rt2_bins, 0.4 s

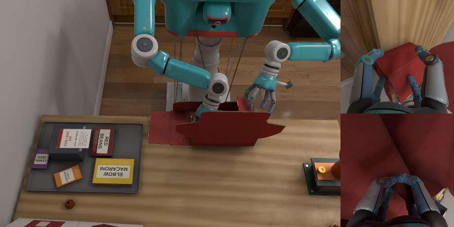R 556 -59 837, 48 -26 -84, 13 -92 36, 1, tips 0 -6 122, 8 0 122, 0 8 123, -7 0 122. L 467 156 906, 60 -23 -77, 65 70 30, 93, tips 0 56 126, 46 0 127, 0 -50 126, -44 0 126. Base. Camera 1109 -151 1899, -51 -2 -86, -3 100 0

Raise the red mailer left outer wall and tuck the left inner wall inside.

0 128 128 128 128 128 128 255 128 128 128 128 128 128 128 128 128 128 128 128 126 112 118 101 174 132 77 128 120 128 123 128 128 128 135 128 137 128 129 128 128 128
